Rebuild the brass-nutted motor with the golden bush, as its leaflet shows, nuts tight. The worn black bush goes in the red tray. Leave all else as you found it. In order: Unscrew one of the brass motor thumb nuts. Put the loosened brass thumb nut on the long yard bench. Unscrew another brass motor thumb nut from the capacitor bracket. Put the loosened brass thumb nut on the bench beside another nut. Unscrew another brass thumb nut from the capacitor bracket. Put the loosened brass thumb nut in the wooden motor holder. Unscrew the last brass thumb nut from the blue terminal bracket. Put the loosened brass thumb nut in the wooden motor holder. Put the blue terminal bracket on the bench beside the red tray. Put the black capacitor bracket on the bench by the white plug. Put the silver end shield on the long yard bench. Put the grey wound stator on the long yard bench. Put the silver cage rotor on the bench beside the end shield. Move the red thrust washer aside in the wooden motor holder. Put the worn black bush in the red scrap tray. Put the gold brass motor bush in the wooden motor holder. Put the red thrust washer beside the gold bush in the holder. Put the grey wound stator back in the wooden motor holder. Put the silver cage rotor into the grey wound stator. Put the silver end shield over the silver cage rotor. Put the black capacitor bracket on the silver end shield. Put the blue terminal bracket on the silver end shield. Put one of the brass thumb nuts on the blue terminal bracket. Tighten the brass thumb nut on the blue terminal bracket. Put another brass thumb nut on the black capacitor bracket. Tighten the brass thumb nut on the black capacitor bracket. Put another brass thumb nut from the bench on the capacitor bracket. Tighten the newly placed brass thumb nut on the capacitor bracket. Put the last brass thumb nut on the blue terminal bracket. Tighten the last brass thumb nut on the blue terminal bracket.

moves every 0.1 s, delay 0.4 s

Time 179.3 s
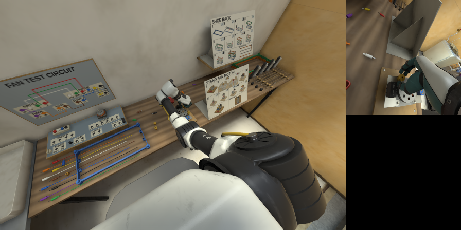C555 R522669385500600500599500512018t515530624i524563625m506563625r490540566l479539559e520620304 E471555

R501500499500435500500t505540478i496479491m499480490l501501497
R501500499501435500500t504538479i497479491r500500497
R501499499501436500500t502535481m502485492r500500497l501501498
R501499500501438501500t498531485i499480493m504489495l500500498
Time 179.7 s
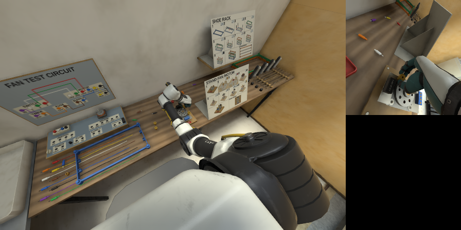C555 R522670385500600500586500551012t516534623i524561624m506561624r490540565l479539558e524626297 E471555

R500499501500441501500t496525489i496486495m503492496r500500497l500500498
R499499501500456501500t495518493i496490497m501493497l500500498
R498499500501478501500t494511496i497493497m500496498r500501497l500501498
R499500500500493501500t494507498i498495499m500498499l500501498
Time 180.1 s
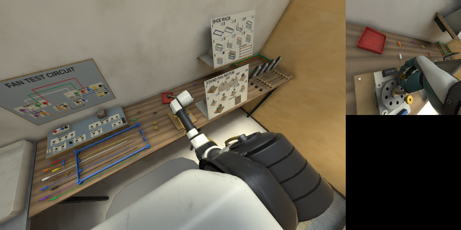C555 R522670384501600500516500599008t520536622i526561624m504557623r491540561l479540555e542633285 E471555

R499500500500499501500t495504499i499497499m500499500r499501498
Rt497503499i499498499r499501499l500501499
Ri499498499
Rt499503499m501499499
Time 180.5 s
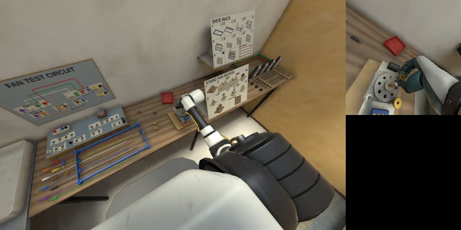C555 R522669384500600501467499594012t516534623i524561625m506561624r491541558l479540553e557630286 E471555

R500500500500501500500t500501500i500499500m500499500
R499501500500506500500t500499500i500501500m500501500r500499500l500499500
R499501499500524500500t500497500i500503500m499503500
R499501499499543499500i500503500m500504500
